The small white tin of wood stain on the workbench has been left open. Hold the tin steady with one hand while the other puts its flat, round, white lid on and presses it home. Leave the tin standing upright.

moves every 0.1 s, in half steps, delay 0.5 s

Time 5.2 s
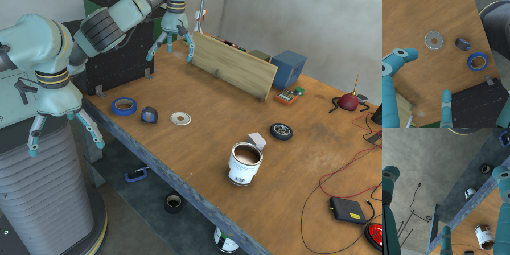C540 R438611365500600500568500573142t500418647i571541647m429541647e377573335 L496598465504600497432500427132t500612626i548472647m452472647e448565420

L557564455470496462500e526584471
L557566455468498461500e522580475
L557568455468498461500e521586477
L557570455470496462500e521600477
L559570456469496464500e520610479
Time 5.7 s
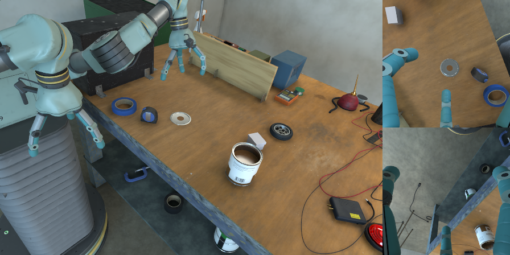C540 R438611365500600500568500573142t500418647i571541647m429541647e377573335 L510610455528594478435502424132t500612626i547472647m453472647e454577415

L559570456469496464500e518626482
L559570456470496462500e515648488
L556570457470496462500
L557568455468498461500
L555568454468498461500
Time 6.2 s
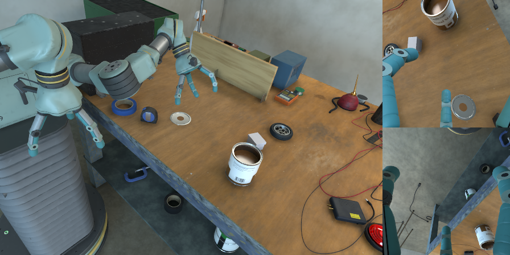C540 R438611365500600500568500573142t500418647i571541647m429541647e377573335 L524625444552575460437502422132t500612626i547472647m453472647e459595410

L553560458471496465500
L549548462474496468500
L535530471481496476500
L522518480489498483500
L509506491494498490500
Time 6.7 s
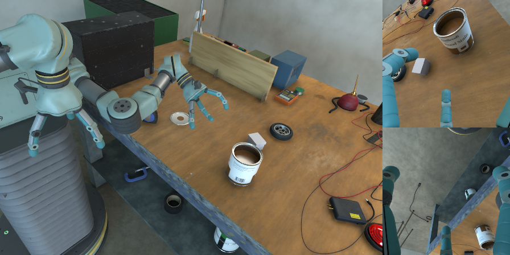C540 R438611365500600500568500573142t500418647i571541647m429541647e377573335 L538641434570548447440501420132t500612626i547472647m453472647e462625407

L502500496
hold
hold
hold
hold
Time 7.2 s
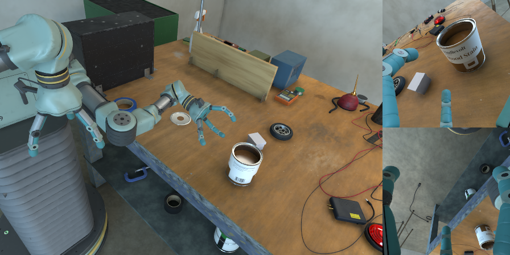C540 R438611365500600500568500573142t500418647i571541647m429541647e377573335 L548649427578525443441500419132t500612626i547472647m453472647e459637406

L502502496502500501500
L509510491503500504500
L524524481507500508500
L537534472510500512500
L553542460511500517500
L562544451513500518500
L565538448513500518500
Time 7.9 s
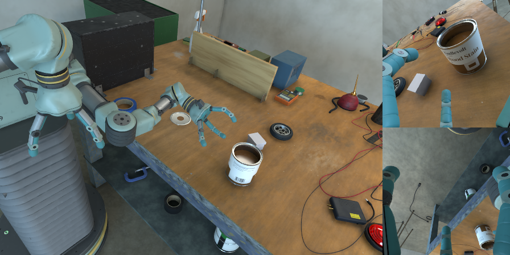C540 R438611365500600500568500573142t500418647i571541647m429541647e377573335 L548650427579524443442500419132t500612626i547472647m453472647e458637405

L561530453514500516500e525466522
L553518460510500514500e526466525
L543510466510500512500e522474523
L533504472506500510500e520478522
L527502478505500507500e518480523
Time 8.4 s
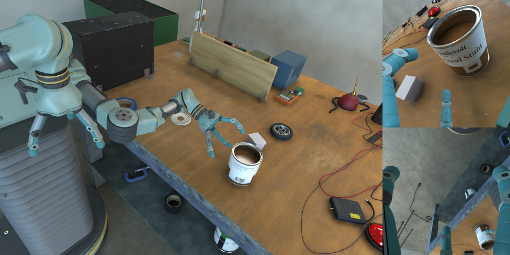C540 R438611365500600500568500573142t500418647i571541647m429541647e377573335 L557658420576535445441500419132t500612626i547472647m453472647e460633406

L519498485504500505500e517476520
L512494490e510484514
Le507492508
hold
Lt500499500
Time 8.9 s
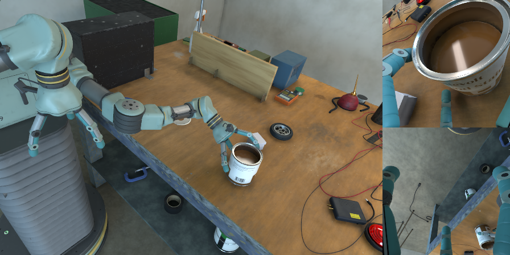C540 R438611365500600500568500573142t500418647i571541647m429541647e377573335 L569664411571547448441500419132t500612626i547472647m453472647e464627411

hold
hold
Li492505500m508505500
Lt500496505i484509500m516510500
Lt500490510i485509500
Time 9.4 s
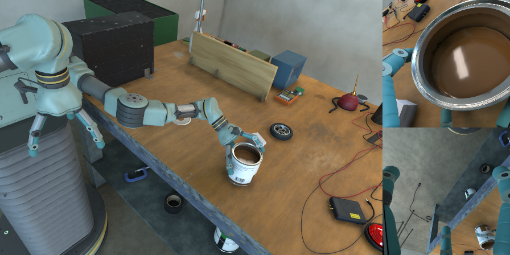C540 R438611365500600500568500573142t500418647i571541647m429541647e377573335 L572664409570550449441500419132t500612626i547472647m453472647e466623413

Lm510506499
Lm512509498
Li497502499m515513496
Lt500496502i495504498m514516495
Li494505497m512518494
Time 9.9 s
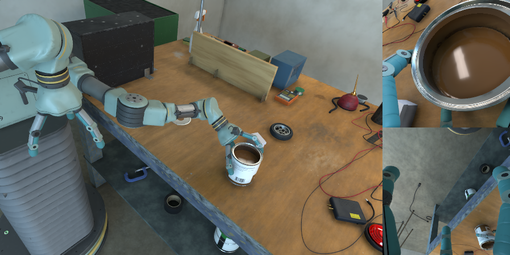C540 R438611365500600500568500573142t500418647i571541647m429541647e377573335 L572664409570550449441500419120t500610627i540477647m460477647e466623413

Li494505498m509520494
Lm505520494
hold
hold
Li505498502m495500501
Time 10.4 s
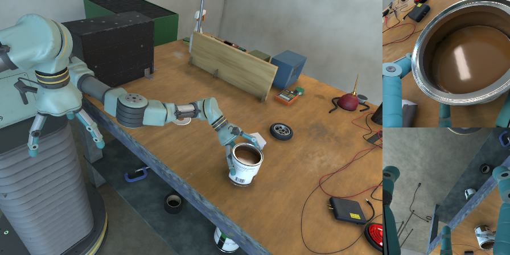C540 R438611365500600500568500573142t500418647i571541647m429541647e377573335 L572664409570550449441501419103t500606632i531481647m471479647e466623413

Li507498502m493500500
L496496503i509498502m492500500
L492494503m493504500
L482490504i502501500m498507500
L473488508499500502500i496502499m504509499
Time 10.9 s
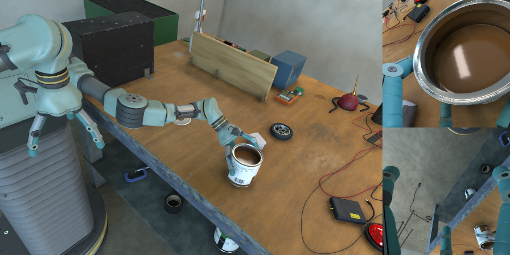C540 R438611365500600500568500573142t500418647i571541647m429541647e377573335 L572664409570550449441501419100t500607631i528483646m471482646e466623413

L458488512
L442488515t500498502i489504497m511499499
L423488518i487506496m513495499
L412490522i487509496m507494500
R496498500 L404494524t500499500i491513495m499499500
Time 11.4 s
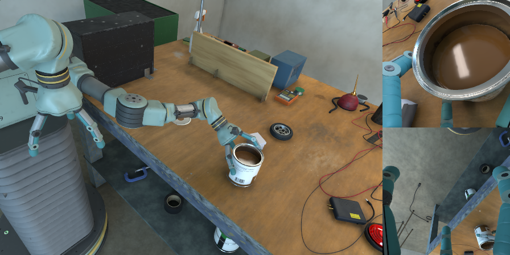C540 R438611365500600500568500573142t500418647i571541647m429541647e377573335 L571664410570550449441501419108t500603634i537480648m462481647e466623412

L403496526i498514498m494501501
L404498529i507509501
L404500529i508496503
L406502530i506491503
L406504528i503491502
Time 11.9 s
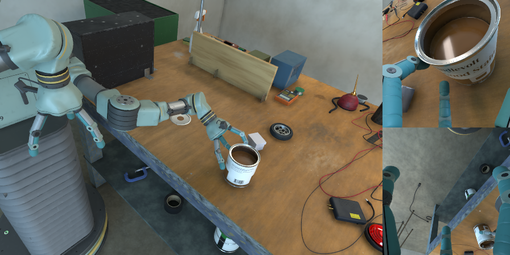C540 R438611365500600500568500573142t500418647i571541647m429541647e377573335 L560662414570550449441500419093t500600637i525480645m476481646e460621405

L414504527i502495501
L424506524i501497500
L441504519
L452506514
L465504511
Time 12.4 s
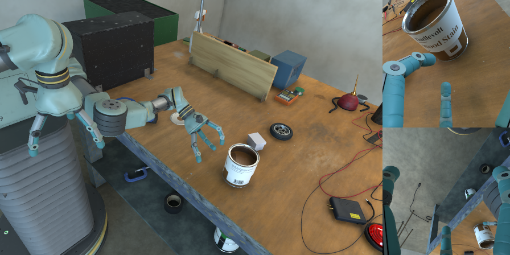C540 R438611365500600500568500573142t500418647i571541647m429541647e378573335 L539662419570550449441500419094t500599637i529488646m470482647e452620397

L473504508
L481504506
L487502504
L492500503
hold
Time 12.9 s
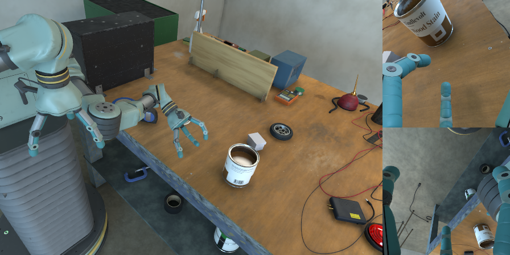C540 R438611365500600500568500573142t500418647i571541647m429541647e378573335 L524664424570550449441500419097t500599637i531482646m470482647e449621395

hold
hold
hold
Lt500491507i510494501m490495500
Lt500501501i516491500m485492500
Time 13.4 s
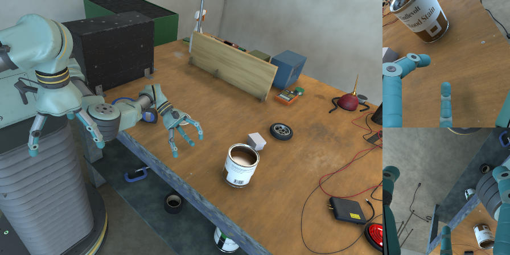C540 R438611365500600500568500573142t500418647i571541647m429541647e378573335 L521665425570550449441500419097t500599637i531482646m470482647e448622394

Lt500513491m485492500
Lt500520485
Lt500516486
hold
hold
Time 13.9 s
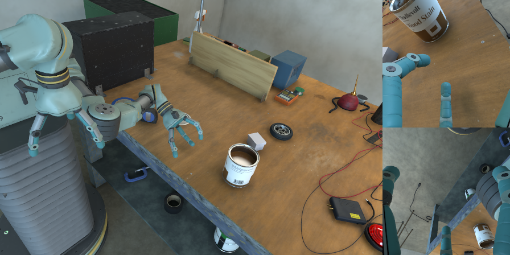C540 R438611365500600500568500573142t500418647i571541647m429541647e378573335 L521665425570550449441500419099t500597638i533481647m468481647e448622394

hold
Lt500501499
hold
hold
L498496504
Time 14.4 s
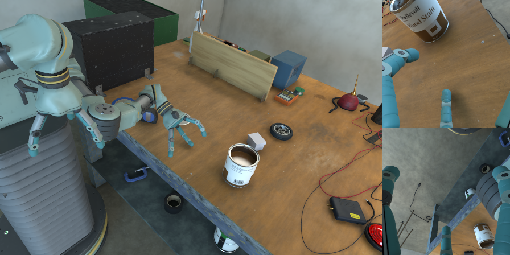C540 R438611365500600500568500573142t500418647i571541647m429541647e378573335 L521665425570550449441500419133t500616624i546473646m453473647e448622394

L498496508
L494492515
L489488521
L475478530
L461468536
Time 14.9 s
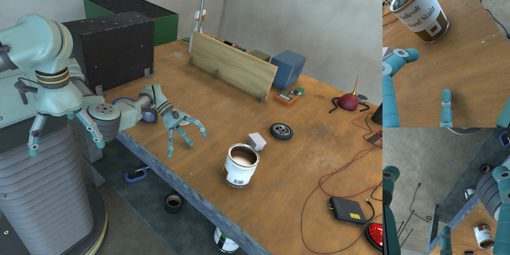C540 R438611365500600500568500573142t500418647i571541647m429541647e378573335 L521665425570550449441500419134t500617622i546473646m453473647e448622394

L443454545
L430444552
L426440552
L430444547
L445456537
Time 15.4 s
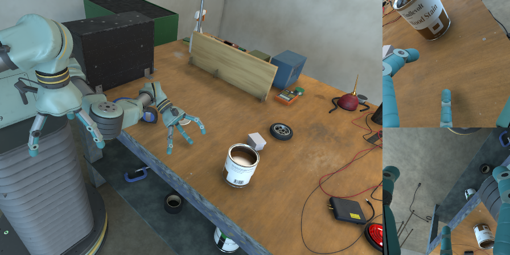C540 R438611365500600500568500573142t500418647i571541647m429541647e378573335 L519664429570550449441500419134t500617622i546473646m453473647e450621396

L462468525
hold
hold
L496496500
hold
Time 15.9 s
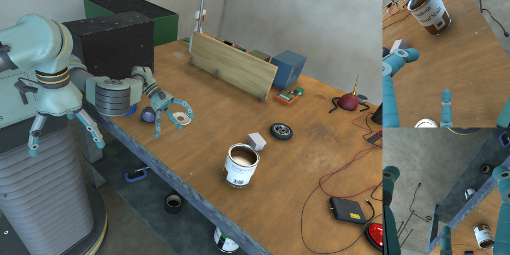C540 R438611365500600500568500573142t500418647i571541647m429541647e378573335 L506653439570550449441500419134t500617622i546473646m453473647e456602403

hold
L511494492504502497500t500486512i516491500m484491499
L532490483508506493500t500463524i523487500m478487499e483542464
L561484464518512487500t500466521i519489500e472578445
L586480448524516481500t500478511e469596443
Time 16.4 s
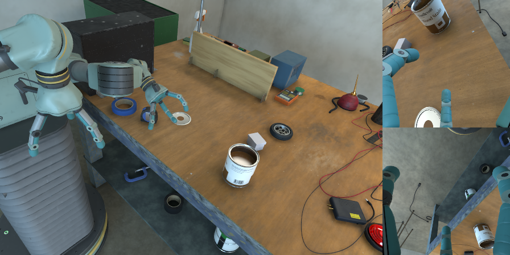C540 R438611365500600500568500573142t500418647i571541647m429541647e378573335 L502650442570550449441500419134t500617622i546473646m453473647e457593408

L601478436529520479500m497499500e470612446
L606478427530520477500e475602462
L607478425530522477500
L606480427528520476500
L601484431525518479500
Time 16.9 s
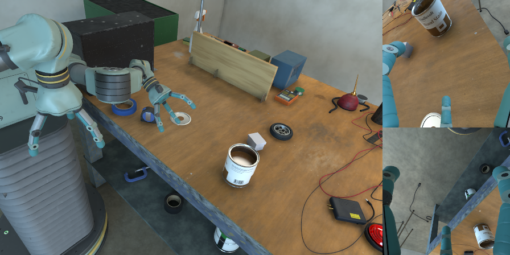C540 R438611365500600500568500573142t500418647i571541647m429541647e378573335 L507649439570550449439506421142t500587644i567462647m434462647e455598404

L591488437521514482500
L568492452
L543494470
L520496488502500496500
hold
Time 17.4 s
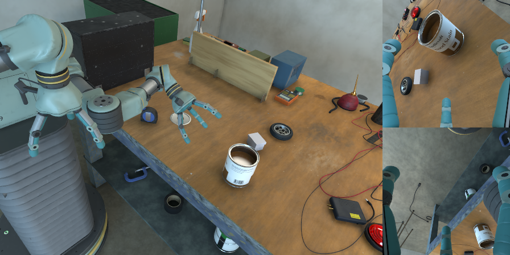C540 R438611365500600500568500573142t500418647i571541647m429541647e378573335 L530645424569551449430532436142t500579647i569460647m431460646e450617396

hold
hold
hold
hold
hold
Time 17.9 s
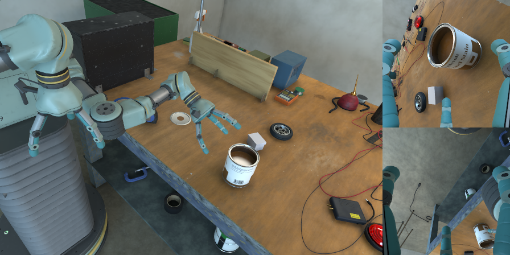C540 R438611365500600500568500573142t500418647i571541647m429541647e377573335 L545644414570550449429543444142t500579647i569460647m431460647e452622397

L496494503
hold
hold
hold
L505502494
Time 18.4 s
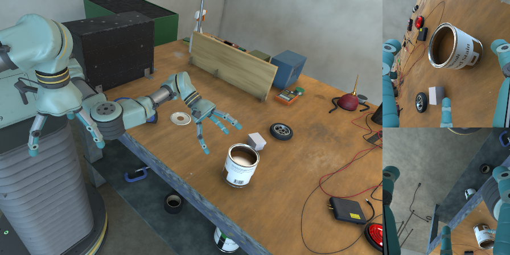C540 R438611365500600500568500573142t500418647i571541647m429541647e377573335 L545644414570550449429543445142t500579647i569460647m431460647e452622397

L516506486
L536516469
L553520458
L565522448
L568520447
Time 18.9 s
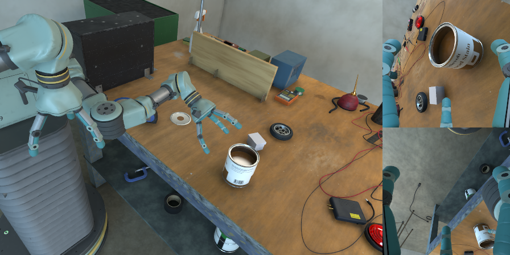C540 R438611365500600500568500573142t500418647i571541647m429541647e378573335 L545644414570550449429543444142t500579647i569460647m431460647e452622397

L561514453
L550510461
L539504468
L530502473498500499500
L521500482
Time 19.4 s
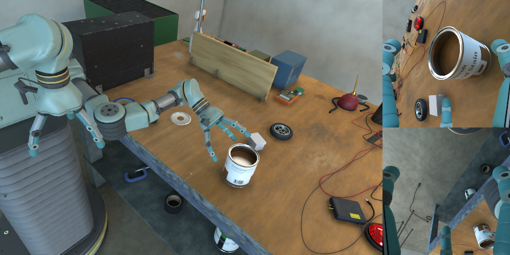C540 R438611365500600500568500573142t500418647i571541647m429541647e378573335 L554648408570550449429543445142t500579647i569460647m431460647e454624399

L513498489
hold
L501496498
hold
hold
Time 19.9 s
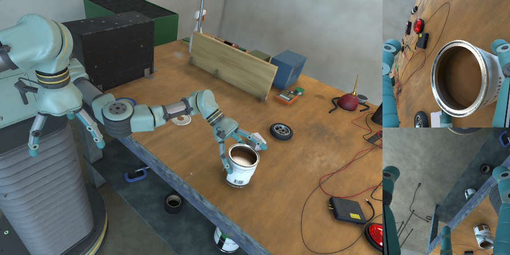C540 R438611365500600500568500573142t500418647i571541647m429541647e377573335 L565651399570550449429543445142t500579647i569460647m431461647e458625403

hold
Lt500496500i497502500m504502500
Lt500488500i490506500m511506500
Li490506500
Lt500492500i491505500m510505500
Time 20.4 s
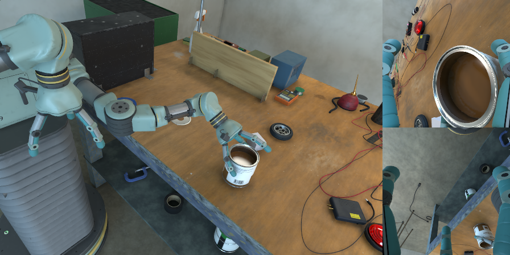C540 R438611365500600500568500573142t500418647i571541647m429541647e377573335 L568651397570550449429543444142t500579647i569460647m431461647e459625405

Lt500495500i497502500m504502500
Lt500507500i497502500m500500499
Li497502500m499500500
Rt500492496i498499499m502499499 Li497502500
Rt500479488i493496502m507496502 Lt500491500i494503500m508505501
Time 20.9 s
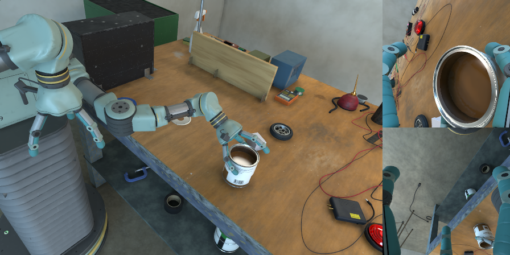C540 R438611365500600500568500573142t500418647i571541647m429541647e377573335 L568651397570550449429543444122t500569647i560465647m440466647e460625405

Rt500475483i492495502m508495502 Lt500475501i477513499m526515500
Rt500480484i491495502m509495502 Lt500463499i462522494m541524494
Ri493496501m507496501 Lt500463498i463521491m544528490
Ri494496500m506496500 L495490502501500498500t500473499i483509496m534528494
Ri494497500m506497500 Lt500483500i507496503m521528497
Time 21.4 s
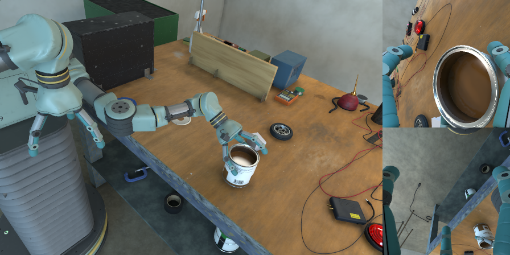C540 R438611365500600500568500573142t500416646i570540647m430540647e377573335 L568651397570550449429543444121t500575647i555469647m442466646e460625405

Ri494497499m506497499 L495488502t500490501i522487507m509525500
Rt500499500i494497499m506497499 Lt500494501i524486505m504521500
Ri494497499m506497499 Lt500495501i520489502m502516500
Ri495497499m505497499 Lt500496501i514492500m504511501
Lt500497501i510494500m504508501
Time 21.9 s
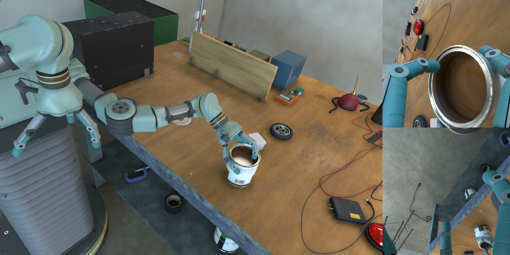C540 R438611365500600500568500573142t500389626i558534649m442534649e377573335 L568652397570550449429542444078t500562647i516491641m453461647e459625405

Lt500497501i507496500m503506501
Lt500497500i506497499m503504500
Lt500496501i502499500m505505501
Lt500491501i494504500m512509501
R493496501 Lt500482502i483510500m521515500
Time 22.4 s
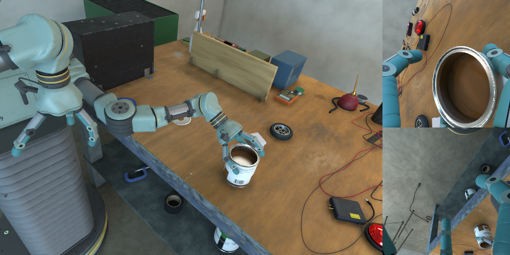C540 R438611365500600500568500573134t500388626i549529647m451529647e377573335 L568651397570549449429544445107t500568647i544474648m445467647e459625404

Lt500472500i472516496m533522496
Lm531522496
Lt500482501i495503499m522520498
Lt500491501i512493503m512518500
Lt500494501i518490503m507515500
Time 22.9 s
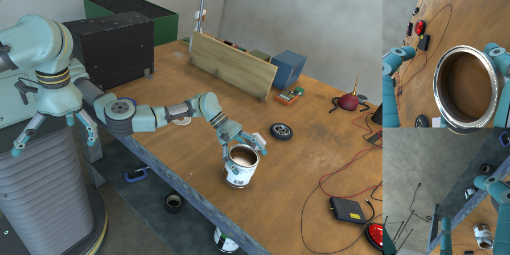C540 R438611365500600500568500573132t500388626i548528647m452528647e377573335 L568651397570550449429543444111t500569647i550471648m445468647e459625404

Lt500495501i516490502m504513501
Lt500497501i513492500m503509501
L494492499t500498500i510494499m502507500
L493490501t500498500i507496499m502506500
L493486501m503505500
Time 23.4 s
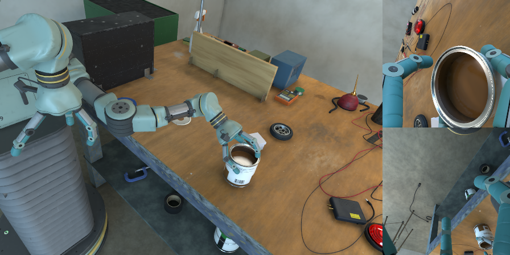C540 R438611365500600500568500573132t500388626i548528647m452528647e377573335 L568651398570550449429543444093t500565647i530483646m448464647e459625405

L492486503t500495501i499501500m508508501
L489484503t500491501i492505500m515511501
L487488502t500484502i482510500m524516500
L489488503t500476501i476514497m533520497
Lt500480501i486508498m526517498
